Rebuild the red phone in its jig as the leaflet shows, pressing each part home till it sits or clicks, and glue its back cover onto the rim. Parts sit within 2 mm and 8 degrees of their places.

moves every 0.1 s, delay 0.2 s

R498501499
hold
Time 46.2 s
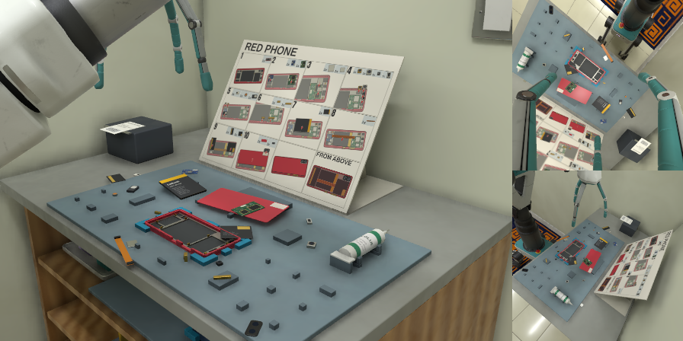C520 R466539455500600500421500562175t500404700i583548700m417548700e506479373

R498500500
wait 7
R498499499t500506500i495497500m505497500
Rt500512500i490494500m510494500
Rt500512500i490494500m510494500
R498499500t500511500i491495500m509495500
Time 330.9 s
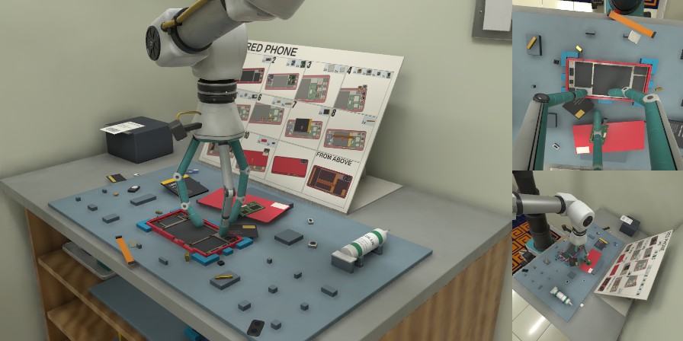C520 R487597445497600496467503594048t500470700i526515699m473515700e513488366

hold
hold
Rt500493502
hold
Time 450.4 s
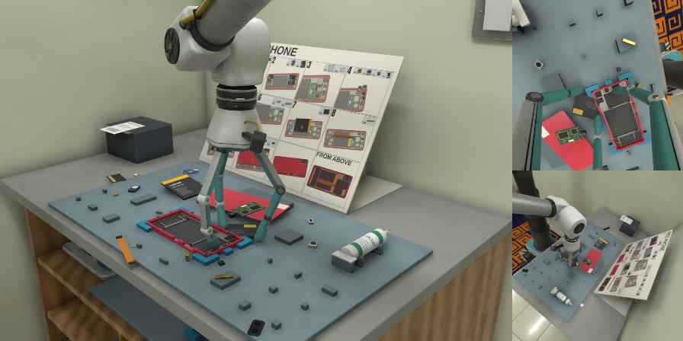C520 R493597436495600495401496510067t500459699i535520699m466520699e517478362

hold
hold
Rt500487502
Ri497495501m470517501
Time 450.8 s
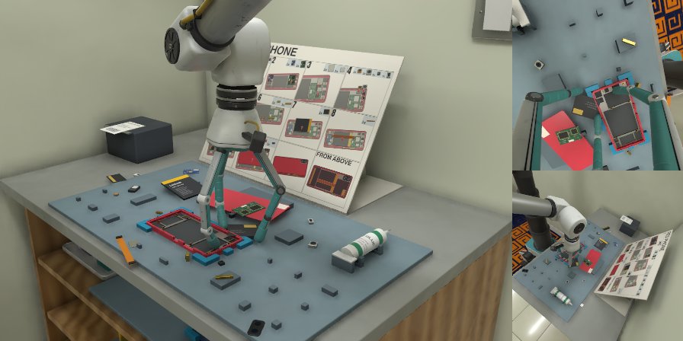C520 R493597436495600495401496510067t500459699i535520699m466520699e517478362

Rm470517500
hold
hold
Ri497495500
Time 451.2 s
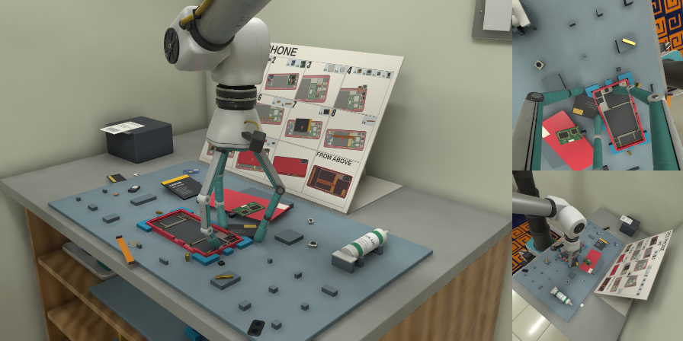C520 R493597436495600495401496510067t500460700i535520700m466520700e517478362

Rt500488501m469517500
hold
Ri497495500
hold
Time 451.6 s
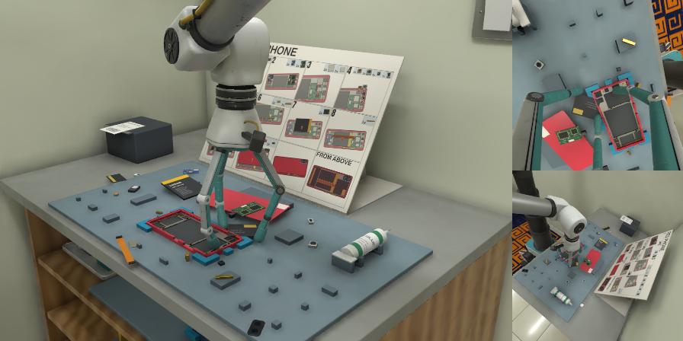C520 R493597436496600495401496511067t500460700i535520700m466520700e517478362

hold
hold
Ri498497501
Ri498498501m468517500
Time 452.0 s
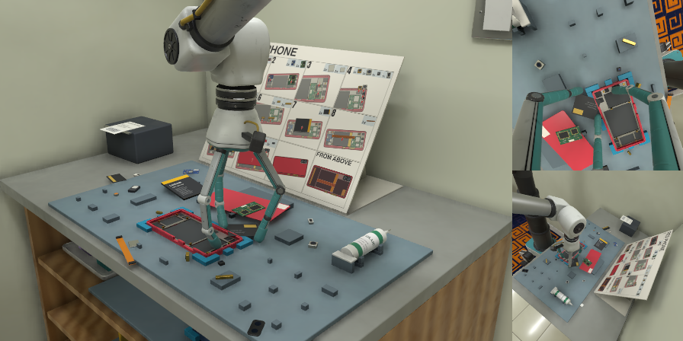C520 R493597436496600496401496510066t500460700i534519699m466520700e517478362

hold
Ri499499501
hold
hold
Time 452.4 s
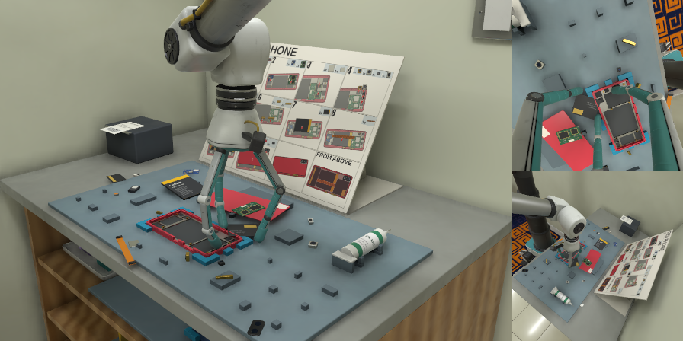C520 R493597436496600496401496510066t500460700i534518699m466520700e517478362

hold
Ri499500501
Ri500500501m467516499
hold
